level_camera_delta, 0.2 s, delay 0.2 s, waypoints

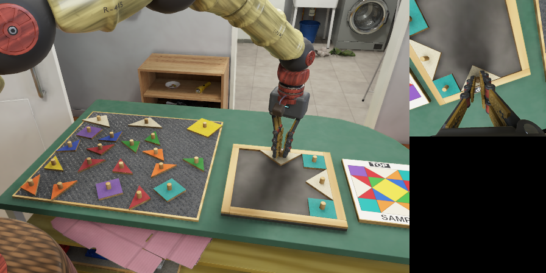R 212 539 751, 0 100 0, -88 0 48, 10. Camera 1430, -1 55 84, 100 1 0

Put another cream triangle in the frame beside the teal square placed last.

R502502502500501500498
